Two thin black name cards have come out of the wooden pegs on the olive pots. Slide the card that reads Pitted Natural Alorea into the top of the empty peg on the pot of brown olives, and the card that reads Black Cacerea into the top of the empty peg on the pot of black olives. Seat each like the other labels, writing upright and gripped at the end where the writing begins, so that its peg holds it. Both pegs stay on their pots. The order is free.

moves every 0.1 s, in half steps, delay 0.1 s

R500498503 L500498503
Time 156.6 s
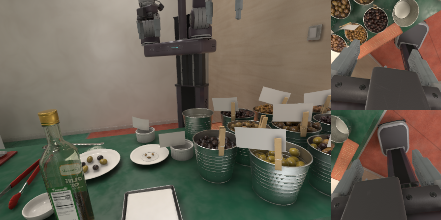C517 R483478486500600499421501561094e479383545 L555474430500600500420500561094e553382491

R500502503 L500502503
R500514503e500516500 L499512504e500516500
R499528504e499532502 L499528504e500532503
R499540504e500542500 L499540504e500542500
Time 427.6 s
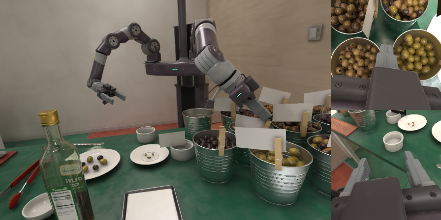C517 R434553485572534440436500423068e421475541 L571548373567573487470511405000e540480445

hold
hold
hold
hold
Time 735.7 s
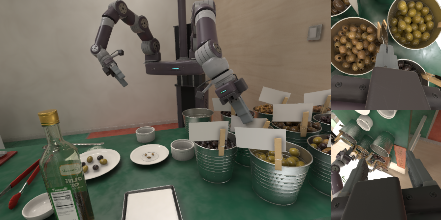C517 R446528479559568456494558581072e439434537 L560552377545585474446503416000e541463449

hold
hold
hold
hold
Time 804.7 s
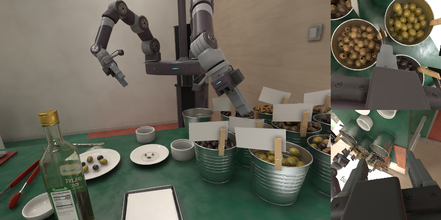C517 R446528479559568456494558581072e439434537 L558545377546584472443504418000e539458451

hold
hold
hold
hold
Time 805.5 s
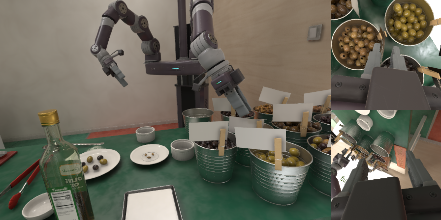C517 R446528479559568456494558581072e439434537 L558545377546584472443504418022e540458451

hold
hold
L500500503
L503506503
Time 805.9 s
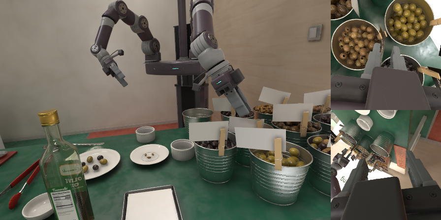C517 R446528479559568456494558581072e439434537 L558545377546584472443504418022e540458451

L503508503
L503510503
L503510505
L503508505
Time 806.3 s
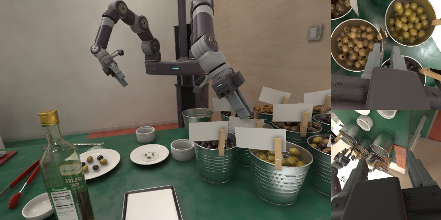C517 R446528479559568456494558581072e439434537 L558547377546584472443504418022e540460450

L502508504
L500508503
L500508503
L500508503
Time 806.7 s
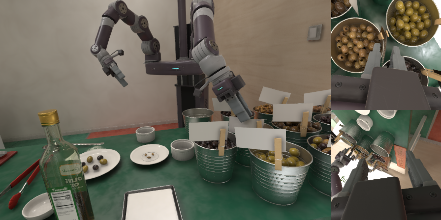C517 R446528479559568456494558581072e439434537 L559549377546584472443504418022e540461450

L500510503
L500510503
L500506503
hold
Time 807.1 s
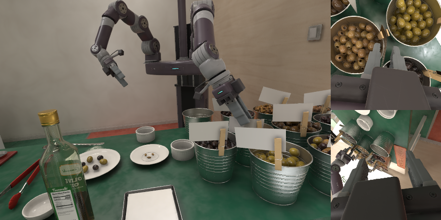C517 R446528479559568456494558581072e439434537 L559552377546584472443504418022e540463449

hold
hold
hold
hold
L500498503500500500478
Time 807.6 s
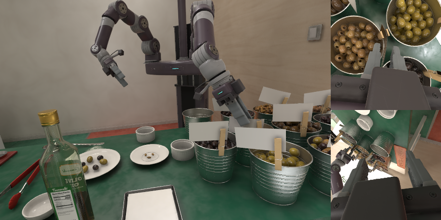C517 R446528479559568456494558581072e439434537 L559552377546584472443504418022e540463449

hold
hold
hold
L500496503
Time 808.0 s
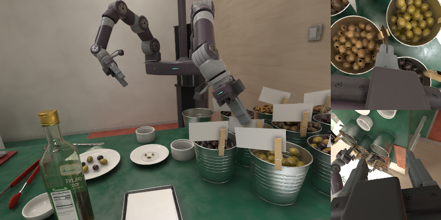C517 R446528479559568456494558581072e439434537 L559552377546584472443504418000e540463449

L500492503500500497500
L500490503500498494500
L499490502498498493500
L499492502499500492500
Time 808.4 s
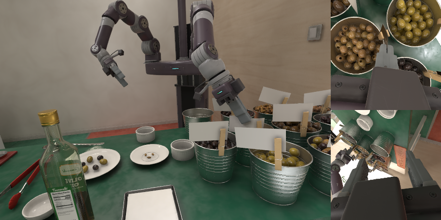C517 R446528479559568456494558581072e439434537 L559551377548583472443505418000e539463449

L500496503500500494500
hold
L499498504
hold
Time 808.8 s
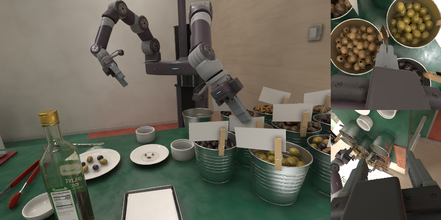C517 R446528479559568456494558581072e439434537 L559551377551581472444507417000e538464449

hold
hold
hold
hold
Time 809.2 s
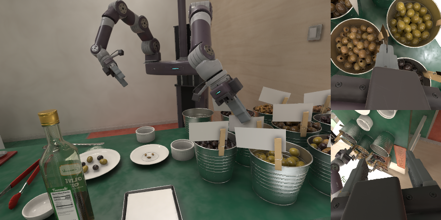C517 R446528479559568456494558581072e439434537 L558551377551581472444507417000e538464449

hold
hold
hold
hold
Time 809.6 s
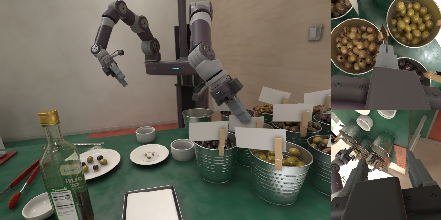C517 R446528479559568456494558581072e439434537 L558551377551581472444507417000e538464449

hold
hold
hold
hold
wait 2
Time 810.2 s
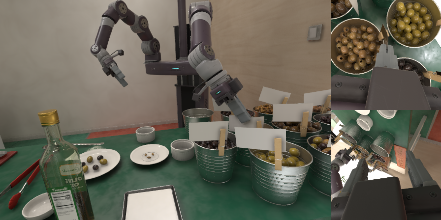C517 R446528479559568456494558581072e439434537 L558551377551581472444507417000e538464449

hold
hold
L502498501500498497500
L502498501501498496500
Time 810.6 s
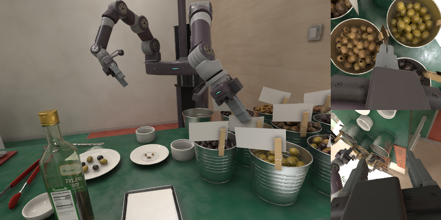C517 R446528479559568456494558581072e439434537 L559551377551581472444507417000e538464449

L500498503501498496500
hold
hold
hold
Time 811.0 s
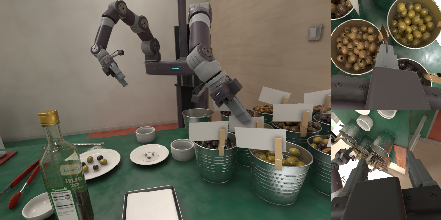C517 R446528479559568456494558581072e439434537 L559551377554580474445509417000e537466449

hold
hold
L500496503500500497500
hold
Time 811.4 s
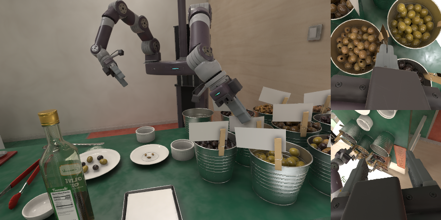C517 R446528479559568456494558581072e439434537 L559551377554580474445509417000e537466449

L497496503500500497500
hold
hold
L500498503
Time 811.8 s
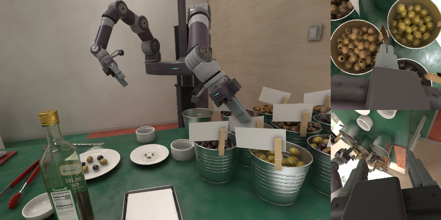C517 R446528479559568456494558581072e439434537 L558551377555579474446510417000e537466449

hold
hold
hold
hold
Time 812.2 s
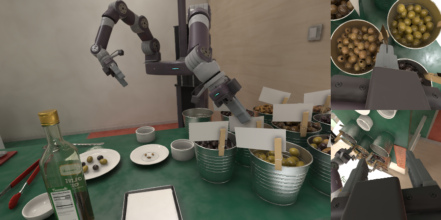C517 R446528479559568456494558581072e439434537 L558551377555579474446510417000e537466449

L500496503500500497500
hold
L497496503
hold
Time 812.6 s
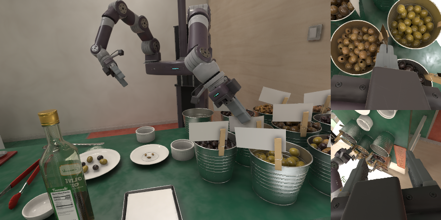C517 R446528479559568456494558581072e439434537 L558551377556579474446511417000e536467449

hold
hold
hold
hold
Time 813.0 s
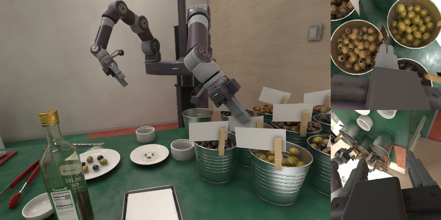C517 R446528479559568456494558581072e439434537 L558551377556579474446511417000e536467449

L500496503500500497500
L500496503500500494500
hold
hold
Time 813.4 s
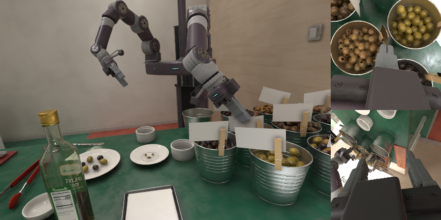C517 R446528479559568456494558581072e439434537 L558551377558577474446512417000e536467449

hold
hold
hold
hold
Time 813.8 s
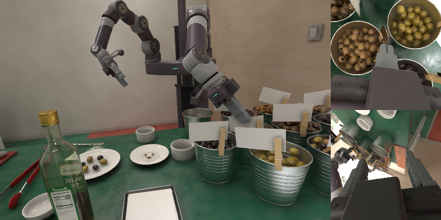C517 R446528479559568456494558581072e439434537 L558550377558577474446512417000e536467449

hold
L497496503500500497500
hold
hold
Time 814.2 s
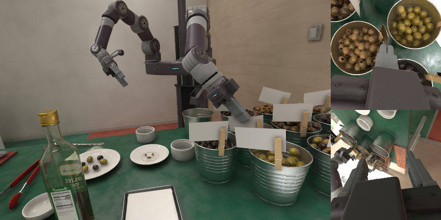C517 R446528479559568456494558581072e439434537 L558550377559576474446513417000e535468449

hold
hold
hold
hold
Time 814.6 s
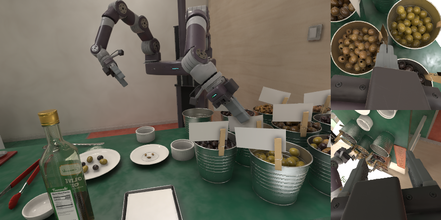C517 R446528479559568456494558581072e439434537 L558550377559576474446513417000e535468449

hold
hold
hold
hold
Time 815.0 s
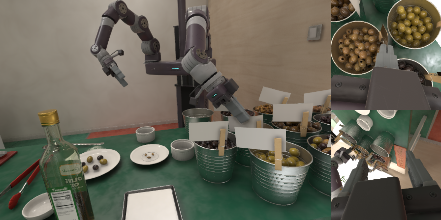C517 R446528479559568456494558581072e439434537 L558550377559576474446513417000e535468449

hold
hold
hold
hold
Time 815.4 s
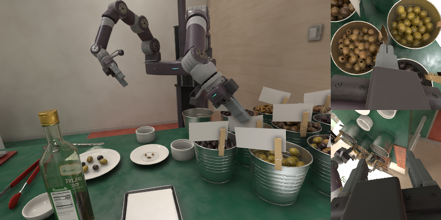C517 R446528479559568456494558581072e439434537 L558550377559576474446513417000e535468449

hold
hold
hold
hold
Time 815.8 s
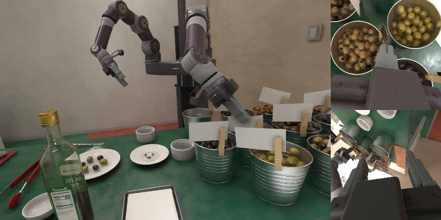C517 R446528479559568456494558581072e439434537 L558550377559576474446513417000e535468449

hold
hold
hold
hold
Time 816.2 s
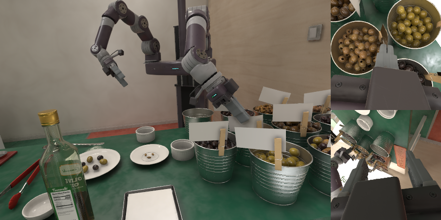C517 R446528479559568456494558581072e439434537 L558550377559576474446513417000e535468449

hold
hold
hold
hold
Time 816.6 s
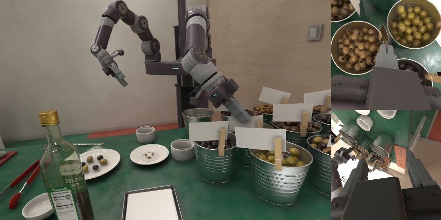C517 R446528479559568456494558581072e439434537 L558550377559576474446513417000e535468449

hold
hold
hold
hold
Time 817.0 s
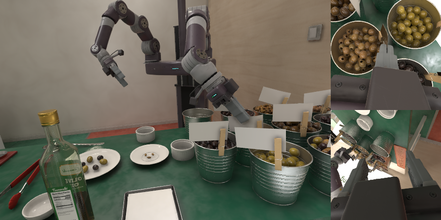C517 R446528479559568456494558581072e439434537 L558550377559576474446513417000e535468449

hold
hold
hold
hold
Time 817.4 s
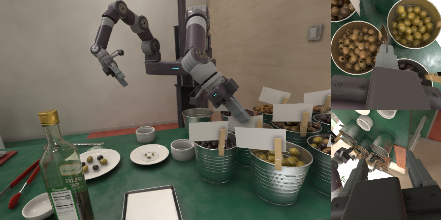C517 R446528479559568456494558581072e439434537 L558550377559576474446513417000e535468449

hold
hold
hold
hold
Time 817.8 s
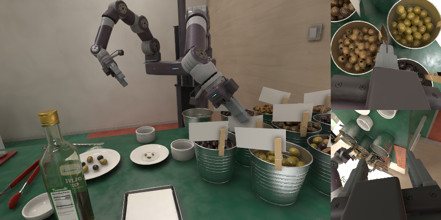C517 R446528479559568456494558581072e439434537 L558550377559576474446513417000e535468449

L500494503501500498500
hold
L502494501
L500492500501500498500
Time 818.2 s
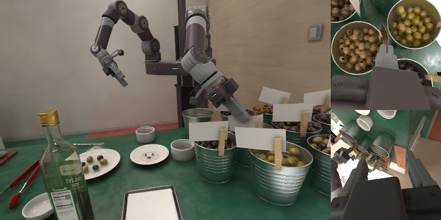C517 R446528479559568456494558581072e439434537 L558550377559576474446514417000e535468449

L499492502
L499494502500502497500
L500492500
L500492500501500498500
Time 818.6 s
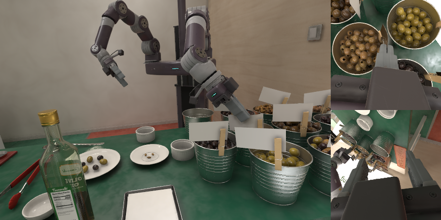C517 R446528479559568456494558581072e439434537 L558549376560576474446515417000e535468449

L499492502
L499494502501500498500
L499494502
L502494501
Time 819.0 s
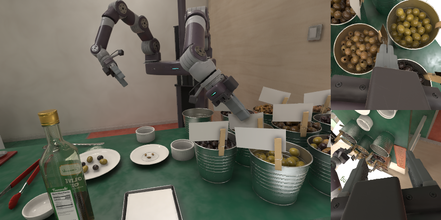C517 R446528479559568456494558581072e439434537 L557548376561576476446517417000e534468448

L502492501500500497500
hold
L499496502501502498500
hold
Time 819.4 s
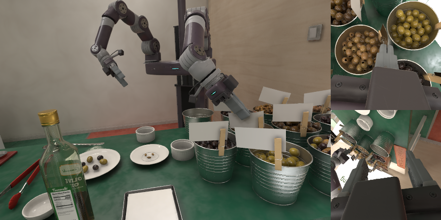C517 R446528479559568456494558581072e439434537 L558547376562575476446518417000e534469448

L499496502500500500500
hold
hold
L500496503
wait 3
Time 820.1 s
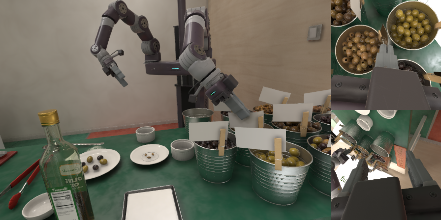C517 R446528479559568456494558581072e439434537 L557547376562575476446518418000e534469448

L502496501500500503500
L504494501502500507500
L506494500503500508500
L506494500503500508500
L504496501502500507500
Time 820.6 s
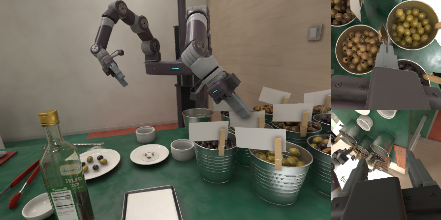C517 R446528479559568456494558581072e439434537 L558546375559578477446517418000e536468448

L504496501501498508500
L506494500502498510500
L506494500503500508500
L504496501503500508500
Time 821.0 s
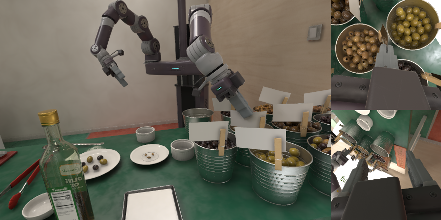C517 R446528479559568456494558581072e439434537 L559546375554582479445515418000e538467448

L504496501503500508500
L506494500502500507500
L504494501502498507500
hold
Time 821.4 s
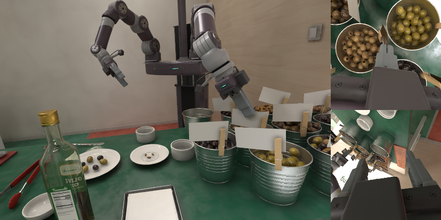C517 R446528479559568456494558581072e439434537 L560545374549585481444514418000e540466447

L502498501
hold
L500496503
hold
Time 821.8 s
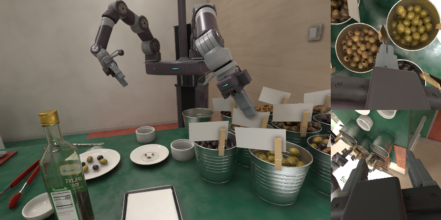C517 R446528479559568456494558581072e439434537 L561545374547586482445514418000e541467447

hold
hold
L500498503
L502500501
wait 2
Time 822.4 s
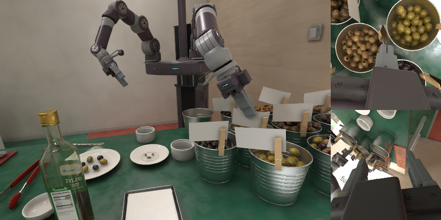C517 R446528479559568456494558581072e439434537 L561546374547586482445513418000e541467447

hold
hold
hold
L500498503
hold
hold
L500498503
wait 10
L500500503
hold
hold
hold
hold
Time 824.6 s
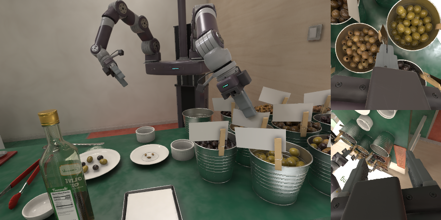C517 R446528479559568456494558581072e439434537 L561546374548586482445514418000e541467447

hold
hold
L500502503
hold
hold
hold
hold
hold
hold
L502502504
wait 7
L502498501
hold
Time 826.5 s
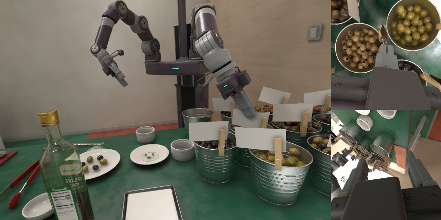C517 R446528479559568456494558581072e439434537 L560546374548586482445513418000e541467447

hold
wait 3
L500498503
hold
hold
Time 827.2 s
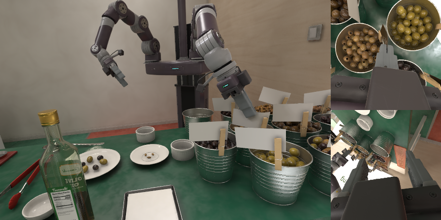C517 R446528479559568456494558581072e439434537 L561546374547586482445514418000e541467447

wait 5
L500496503
hold
hold
L500496503500498500500
hold
L500498503
hold
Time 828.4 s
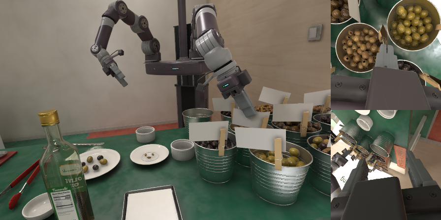C517 R446528479559568456494558581072e439434537 L561546374547586483445514417000e541467447

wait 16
L500498503
hold
hold
hold
hold
hold
hold
hold
hold
L500498503500500500522
hold
hold
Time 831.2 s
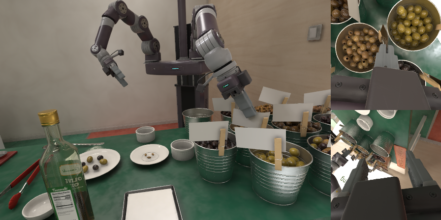C517 R446528479559568456494558581072e439434537 L561546374547586483445514417018e541467447

hold
hold
hold
hold
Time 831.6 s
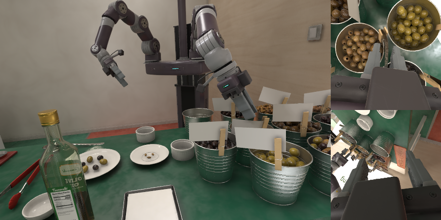C517 R446528479559568456494558581072e439434537 L561546374547586483445514417022e541467447

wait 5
L500492503
L502486501500500500478
L500480500
L502478501
L507482498499500502500
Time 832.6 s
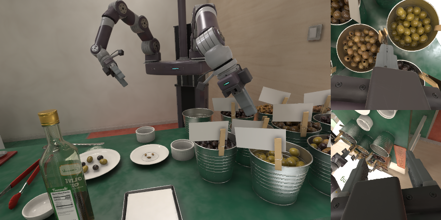C517 R446528479559568456494558581072e439434537 L561544374547586483445514417000e541466447

L515488495496500502500
L529496491496500502500
L540500487496500502500
L543504487
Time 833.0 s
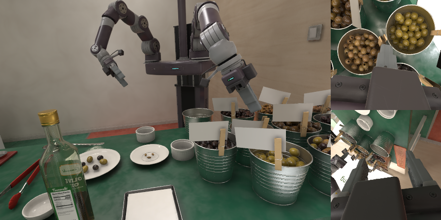C517 R446528479559568456494558581072e439434537 L564542372547587482445512417000e543465447

L539504489
L522506496500500500500
L507506501
hold
